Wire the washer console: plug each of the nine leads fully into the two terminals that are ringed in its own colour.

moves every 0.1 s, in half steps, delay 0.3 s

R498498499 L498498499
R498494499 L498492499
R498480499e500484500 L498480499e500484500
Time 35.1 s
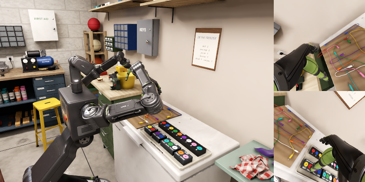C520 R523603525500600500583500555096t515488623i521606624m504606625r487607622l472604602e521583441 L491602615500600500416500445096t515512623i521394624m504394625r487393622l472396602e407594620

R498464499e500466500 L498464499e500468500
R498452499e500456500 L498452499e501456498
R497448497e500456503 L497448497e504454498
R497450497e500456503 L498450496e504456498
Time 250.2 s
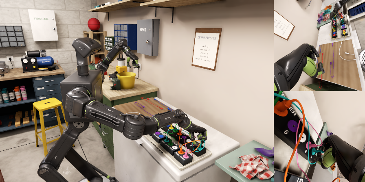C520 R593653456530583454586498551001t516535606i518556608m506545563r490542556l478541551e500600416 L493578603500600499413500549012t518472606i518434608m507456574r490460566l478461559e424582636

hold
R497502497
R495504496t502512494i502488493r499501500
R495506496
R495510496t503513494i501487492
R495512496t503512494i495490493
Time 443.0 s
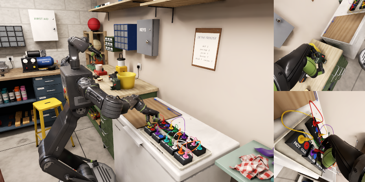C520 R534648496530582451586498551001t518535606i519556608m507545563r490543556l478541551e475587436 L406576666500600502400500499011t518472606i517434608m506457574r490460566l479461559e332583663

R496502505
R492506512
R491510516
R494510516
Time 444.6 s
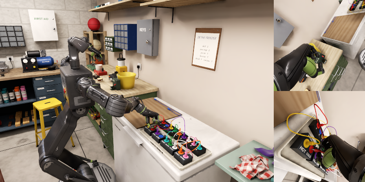C520 R534653499530582451586498551001t516535606i519556608m507545563r490543556l478541551e480587440 L406576666500600502400500499011t518472606i517434608m506457574r490460566l479461559e332583663

R490502512
R495502506
hold
hold
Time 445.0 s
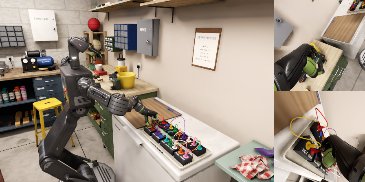C520 R531652502530582451586498551001t516535606i518556608m507545563r490543556l478541551e482586442 L406576666500600502400500499011t518472606i517434608m506457574r490460566l479461559e332583663

R499502502
hold
hold
R498502499
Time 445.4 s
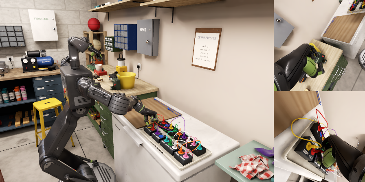C520 R531653503530582451586498551001t516535606i518556608m507545563r490543556l478541551e483586443 L406576666500600502400500499011t518472606i517434608m506457574r490460566l479461559e332583663

Rt502511495i502489494
R494502500t503513494i503487492
R492504501
R493508499
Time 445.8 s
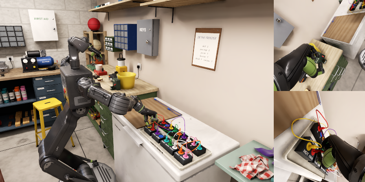C520 R531653503530582451586498551001t516535606i518556608m507545563r490543556l478541551e483586443 L406576666500600502400500499011t518472606i517434608m506457574r490460566l479461559e332583663

R496512499
R496514499
R496514499t502513493
hold
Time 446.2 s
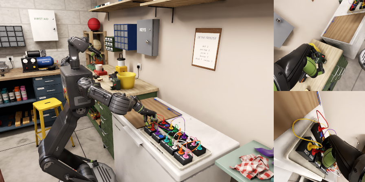C520 R530653503531582451586498551001t517535606i518556609m507545563r490543556l478541551e483586443 L406576666500600502400500499011t518472606i517434608m506457574r490460566l479461559e332583663

hold
hold
hold
hold
